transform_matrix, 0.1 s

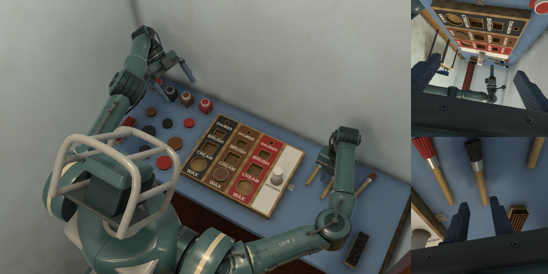R 537 -358 64, -19 1 -98, -5 -100 0, 31. L 540 206 200, -22 -75 -63, 97 -25 -5, 110. Base. Camera -171 -427 1369, 43 33 -84, 52 -85 -7
right matrix: 0.980 -0.051 -0.193 0.537 -0.050 -0.999 0.012 -0.358 -0.193 -0.002 -0.981 0.064; gripper: 0.031
left matrix: 0.119 0.967 -0.225 0.540 0.618 -0.249 -0.746 0.206 -0.777 -0.050 -0.627 0.200; gripper: 0.110
base: 0.000 0.000 0.000

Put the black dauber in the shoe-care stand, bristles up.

right matrix: 0.978 -0.077 -0.193 0.540 -0.077 -0.997 0.008 -0.365 -0.193 0.007 -0.981 0.054
left matrix: 0.119 0.967 -0.225 0.540 0.617 -0.249 -0.746 0.206 -0.778 -0.050 -0.627 0.199
